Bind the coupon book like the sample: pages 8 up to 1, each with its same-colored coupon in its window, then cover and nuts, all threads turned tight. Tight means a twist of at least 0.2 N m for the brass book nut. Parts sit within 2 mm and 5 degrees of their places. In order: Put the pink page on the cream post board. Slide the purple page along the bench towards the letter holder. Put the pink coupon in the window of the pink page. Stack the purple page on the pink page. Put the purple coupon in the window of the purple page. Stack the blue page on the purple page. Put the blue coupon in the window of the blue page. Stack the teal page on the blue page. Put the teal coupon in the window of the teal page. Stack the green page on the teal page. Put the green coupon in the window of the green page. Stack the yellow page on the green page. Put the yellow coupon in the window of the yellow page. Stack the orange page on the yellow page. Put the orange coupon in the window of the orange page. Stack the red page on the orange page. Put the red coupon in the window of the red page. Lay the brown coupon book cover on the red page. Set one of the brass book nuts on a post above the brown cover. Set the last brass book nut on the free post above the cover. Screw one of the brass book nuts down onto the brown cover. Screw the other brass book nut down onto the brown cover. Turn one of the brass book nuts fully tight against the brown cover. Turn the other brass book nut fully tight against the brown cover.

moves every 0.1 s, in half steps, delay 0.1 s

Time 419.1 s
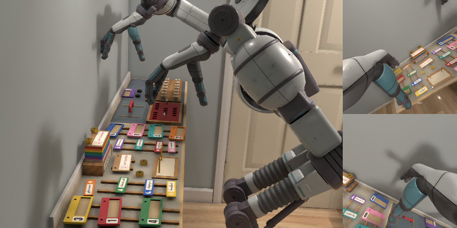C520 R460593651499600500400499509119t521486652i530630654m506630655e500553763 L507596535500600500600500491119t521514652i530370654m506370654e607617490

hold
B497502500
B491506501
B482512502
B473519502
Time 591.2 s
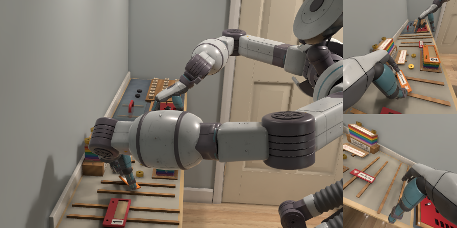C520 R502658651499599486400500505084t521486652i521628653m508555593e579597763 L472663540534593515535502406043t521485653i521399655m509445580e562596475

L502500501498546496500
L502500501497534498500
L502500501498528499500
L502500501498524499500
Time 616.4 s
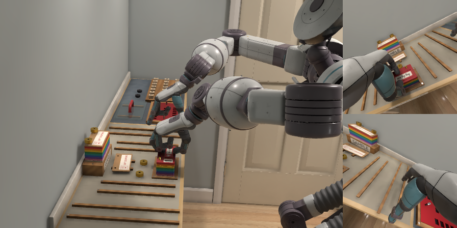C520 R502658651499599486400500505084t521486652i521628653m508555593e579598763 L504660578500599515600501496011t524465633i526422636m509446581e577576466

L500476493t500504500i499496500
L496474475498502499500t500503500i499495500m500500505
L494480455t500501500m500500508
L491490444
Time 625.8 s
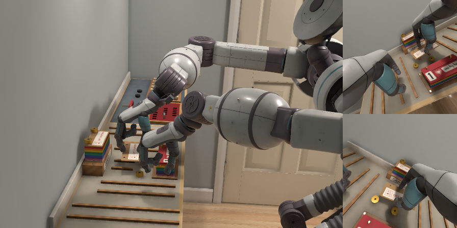C520 R478650577497599484400497501020t521530652i522586654m508556579e536594698 L495653539501599514600500495022t522471653i523413655m509446593e604584450

R594478494494506499500t500501500i500499500
R596496494497504498500t500505500i500495500m500500501e502498508
R581500492498502496500t501506499i501494499m500501499e501494503
R554502494t500500501i500502501m500499512
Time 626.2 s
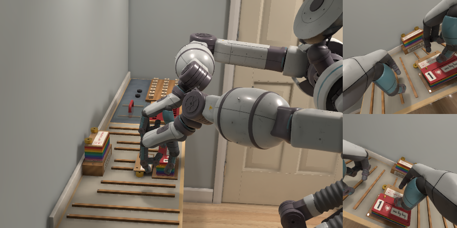C520 R495647576496598481400497505016t522532652i523584654m508555581e537593701 L495653539501599514600500495022t522471653i523413655m509446593e604584450

R523500497501500498500t500501501i500501501m500499512
R504502500t499504501i500498501
Rt500504500
R500500500500500500500t500505500i500495500
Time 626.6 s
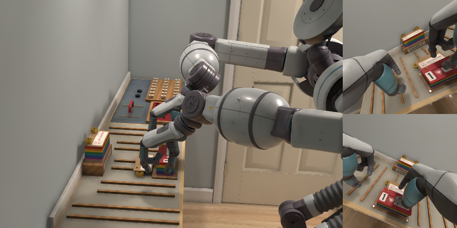C520 R500647575497598481400498505011t521536653i523581655m509554593e537593701 L495653539501599514600500495022t522471653i523413655m509446593e604584450

Rt500504500i500496500
Ri500496500
Rt500502499
Rt500503499i500497499m500500499
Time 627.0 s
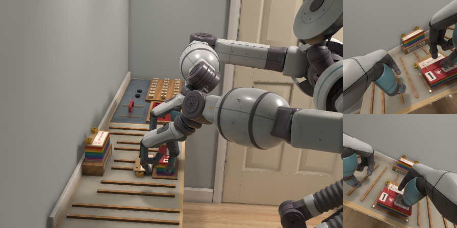C520 R500647575497598481400498505005t522540653i523577655m509554593e537593700 L495653539501599514600500495022t522471653i523413655m509446593e604584450

R496500500500494500500t499490502i499510502
R492500502500488500500t499466504i498530503m500500499
R489500503498480499500t500454501i498547500m500500501
R487500502498472499500
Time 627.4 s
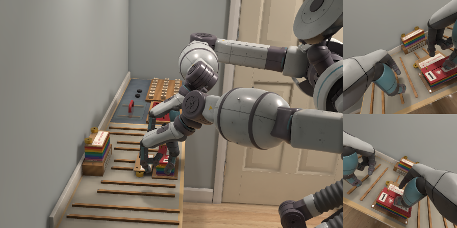C520 R499647575498598481400498499033t521521657i522595658m509554592e537593702 L495653539501599514600500495022t522471653i523413655m509446593e604584450

R485500503497468501500t501476496i500523496e510508534
R484502504496468500500e511504532
R487502502497466498500
R487500502497466498500
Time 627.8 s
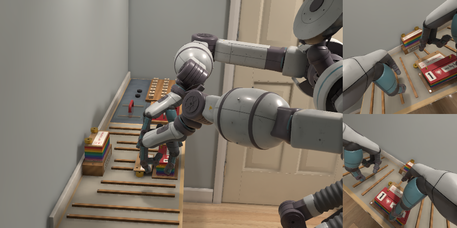C520 R496647575503598480403498475079t522490653i522626654m509554593e539595708 L495653539501599514600500495022t522471653i523413655m509446593e604584450

R487502502497466498500
R489502503498466499500
R489500503498468499500
R490500501497468498500e504506509
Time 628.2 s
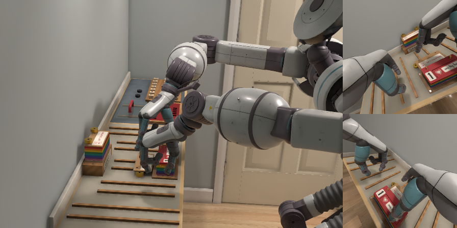C520 R494647576509598481413499451081t522489653i522626654m509554593e541597712 L495653539501599514600500495022t522471653i523413655m509446593e604584450

R488500500497466498500
R488500500497466498500
R488500500497466498500
R488502500498466499500
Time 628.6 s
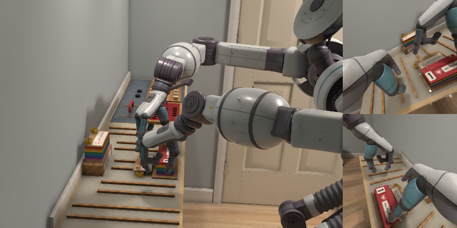C520 R492647576516597482430499428081t522489653i522626654m509554593e541600713 L495653539501599513600500495022t522471653i523413655m509446593e604584450

R488500500498466499500
R490502501499466497500e494518483
R490502501499468497500
R488500500499468497500
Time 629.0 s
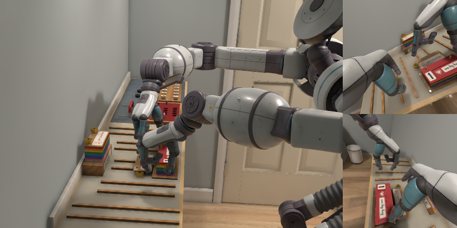C520 R489647576521597486450499413081t522489653i522626654m509554593e540605709 L495653539501599513600500495022t522471653i523413655m509446593e604584450

R488502500499466497500
R488502500499466497500
R488502500501466498500
R488506500501466498500e487510455
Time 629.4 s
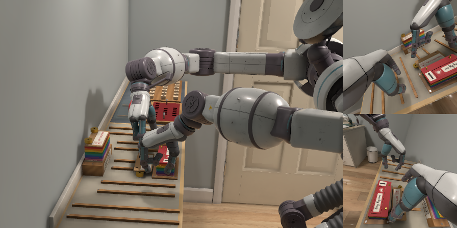C520 R487647577525596491471499404081t522489653i522626654m509554593e538609704 L495653539501599513600500495022t522471653i523413655m509446593e604584450

R489506498501468498500e488506456
R489512498501472498500e491508460
R491522499500482500500
R495532501500492500500
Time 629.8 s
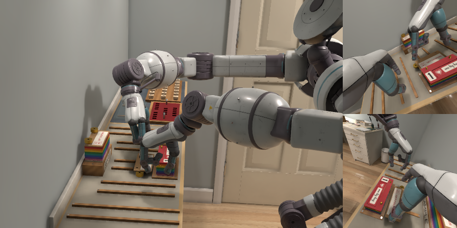C520 R485649577527596497493499400081t522489653i522626654m509554593e536611695 L495653539501599513600500495022t522471653i523413655m509446593e604584450

R499530502
R500522500
R500510500
R500504500
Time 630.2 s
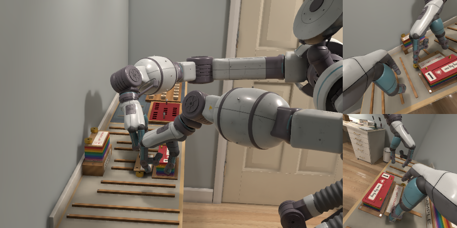C520 R485655577527596498495499400081t522489653i522626654m509554593e536615693 L495653539501599513600500495022t522471653i523413655m509446593e604584450

hold
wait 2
R500502500
R498506499500498500500
R498512499
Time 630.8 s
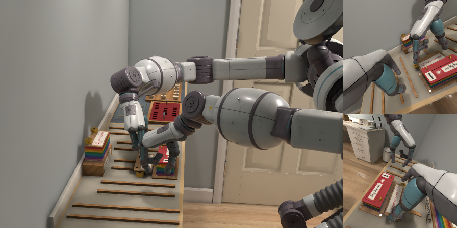C520 R485656577527596498495499400081t522489653i522626654m509554593e536615693 L495653539501599514600500495022t522471653i523413655m509446593e604584450

R500512500
R500512500
R500512500
R500512500
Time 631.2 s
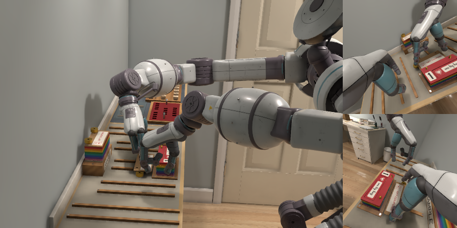C520 R484659577527596498496499400081t522489653i522626654m509554593e536617693 L495653539501599514600500495022t522471653i523413655m509446593e604584450

R500510500
R500510500
R500510500e500498500
R500508500
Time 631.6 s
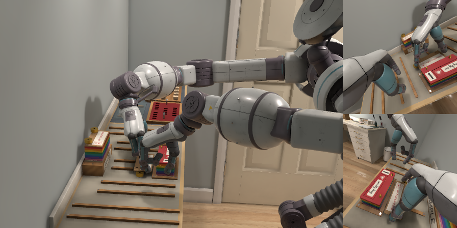C520 R484661577527596498496499400081t522489653i522626654m509554593e536618693 L495653539501599514600500495022t522471653i523413655m509446593e604584450

R500506500
R502506501
R500504500
R500504500
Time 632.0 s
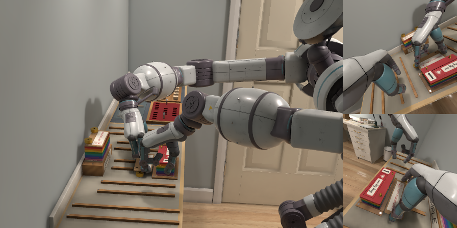C520 R485662577527596498496499400081t522489653i522626654m509554593e536618693 L495653539501599514600500495022t522471653i523413655m509446593e604584450

R500504500
R500500500
hold
hold
Rt499501500
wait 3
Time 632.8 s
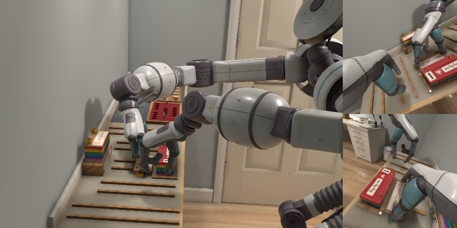C520 R485662577527596498496499400081t521489652i522626654m509554593e536618693 L495653539501599514600500495022t522471653i523413655m509446593e604584450

hold
Ri500501499
hold
Rt500505501i500498500
R500502500t500508501i499496500
Ri499496500
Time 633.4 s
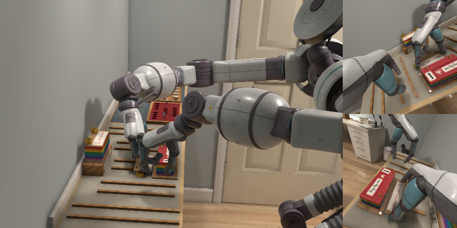C520 R485662577527596498496499400079t521489653i522623655m509554593e536618693 L495653539501599514600500495022t522471653i523413655m509446593e604584450

Rt500506500i500498499
Rt500505500i500501499
Rt500505500i500502498
Rt500505500
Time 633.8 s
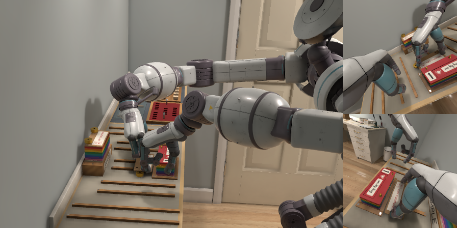C520 R485662577527596498496499400068t522497653i522617656m509554593e536618693 L495653539501599514600500495022t522471653i523413655m509446593e604584450

Rt500503500i500504499
R500502500t500506501i500499501m500500498
Rt499509501i500494502m500499496
Rt499512501i500489501
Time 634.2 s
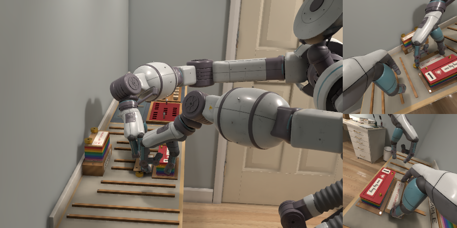C520 R485662577527596498496499400066t522501653i521621655m509554592e536618693 L495653539501599513600500495022t522471653i523413655m509446593e604584450

Rm500500496
Rm500500496
R500498500m500500496
R500486500m500500496
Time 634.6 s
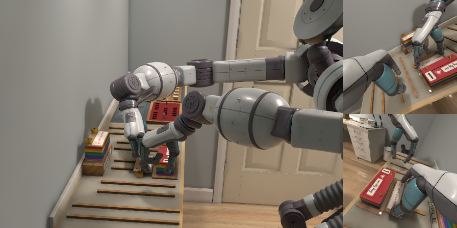C520 R485662577527596498496499400064t522502653i521620655m509554587e536618693 L495653539501599514600500495022t522471653i523413655m509446593e604584450

R500472500m500500496
R500460500
R503456499m500500496
R504456498
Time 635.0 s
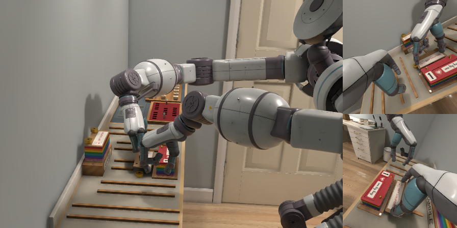C520 R485655577527596498496499400064t521502653i521620655m509554582e536615693 L495653539501599514600500495022t522471653i523413655m509446593e604584450

R507462500e499474506
R512472500m500502498
R513482501
R510492499
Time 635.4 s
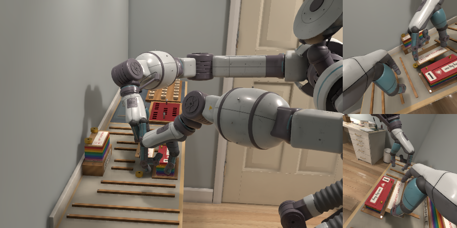C520 R486648577527596498496499400064t521502653i521620655m509554580e536611694 L495653539501599514600500495022t522471653i523413655m509446593e604584450

hold
R500500500
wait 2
R503500499
R516500500
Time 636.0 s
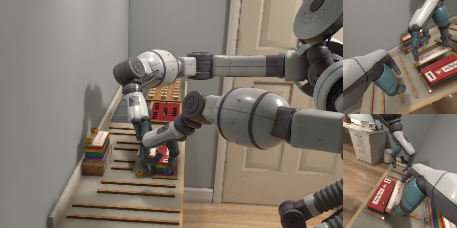C520 R488647577527596498496499400065t521502653i521620655m509556578e536611694 L495653539501599514600500495022t522471653i523413655m509446593e604584450

R531500499
R540500498
R542500499
R544502500498500499500e507502525
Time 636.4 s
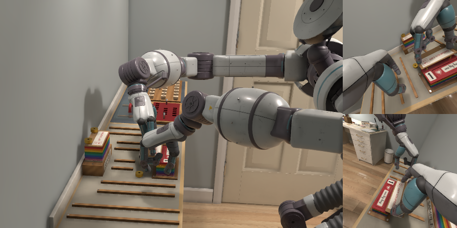C520 R493647576527596498496499400065t521502653i521620655m509556578e537612698 L495653539501599514600500495022t522471653i523413655m509446593e604584450

R542504499e507500525
R533506499
R522508499
R510506499
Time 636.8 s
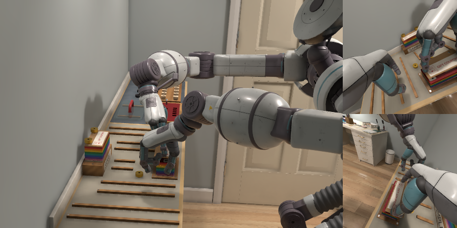C520 R502648576527596498495499400065t521502653i521620655m509556578e538612702 L495653539501599514600500495022t522471653i523413655m509446593e604584450

hold
R500500500
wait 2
R500504500
R498506499
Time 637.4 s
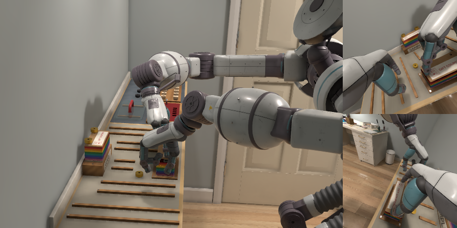C520 R503649576527596497496499400065t521502653i521620655m509556578e538613703 L495653539501599514600500495022t522471653i523413655m509446593e604584450

R498506499
R500504500
hold
R502502501
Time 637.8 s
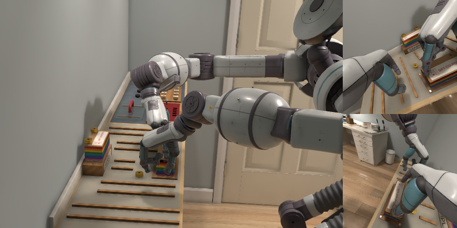C520 R503650576528596497496499400065t521502653i521620655m509556578e538614703 L495653539501599514600500495022t522471653i523413655m509446593e604584450

R500502500
hold
R500504500
hold
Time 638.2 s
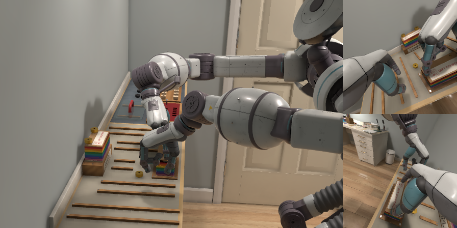C520 R503650576528596497496499400065t521502653i521620655m509556578e538614703 L495653539501599514600500495022t522471653i523413655m509446593e604584450

R500504500
hold
R500500500
hold
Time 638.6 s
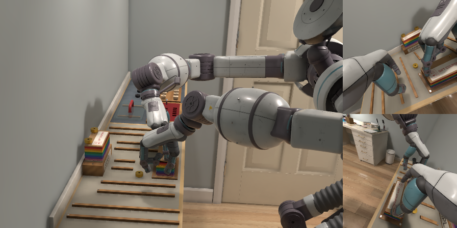C520 R503651576528596497496499400065t521502653i521620655m509556578e538614703 L495653539501599514600500495022t522471653i523413655m509446593e604584450

hold
hold
R500504500
R500506500
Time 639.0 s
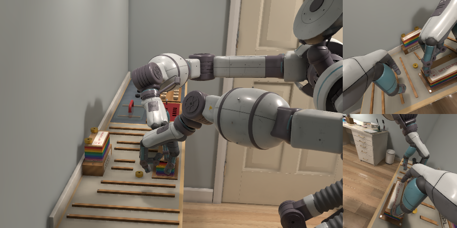C520 R503651576527596497496499400065t521502653i521620655m509556578e538614703 L495653539501599514600500495022t522471653i523413655m509446593e604584450

Rt500505501i500494502m500499503
R500502500499502502500t500497501i500500501m500498509
Rt500491500i500504500m500499509
R500500500t500488499i500507498m500500508 L498500503
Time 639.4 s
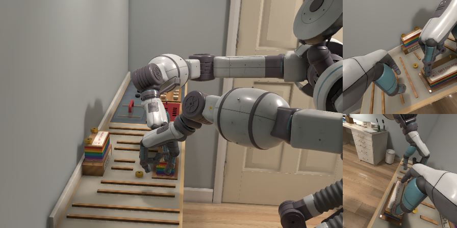C520 R503652576527596497495498400063t521502654i521618656m509554584e539615703 L495653539501599514600500495022t522471653i523413655m509446593e604584450

R500490500t500489498m500500507 L488498516
R499478502t500493498i500503499m500500505 L477494531500502500500
R499468506t500498500 L472490537497514501500
R497466512t500503500i500503499 L474492536497528501500
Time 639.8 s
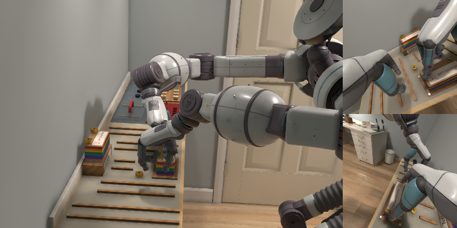C520 R503649576527596497495498400077t521490653i521620656m509554592e538613704 L492652543501599513600500493022t522471653i523413655m509446593e598580453

R493474524501506503500t500508501i500499499e507478525 L477494531497536501500
R491488536501512505500t500511500i500495499e512480539 L480494526496538502500
R488500549500516507500t500511500i500494499e521488556 L483494525496538502500
R488506556501520510500t500511500i500496498 L485494526496538502500
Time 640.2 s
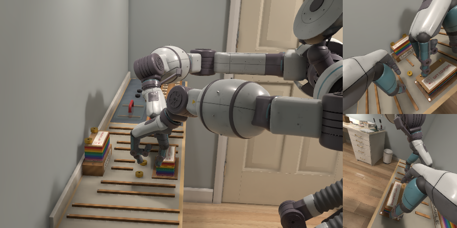C520 R501644582524597496489499401065t522499653i521615656m509554593e541609711 L487651550503600509594501467022t522471653i523413655m509446593e591577457

R487506555503524511500t500511500i500496499 L483494525498538503500
R489506551503526511500t500511500i500494499 L484496523498538503500
R488506549503524511500t500511500i500491500 L483500520498538503500e470510515
R488506549503524511500t500510500i500489500 L484506523498538503500
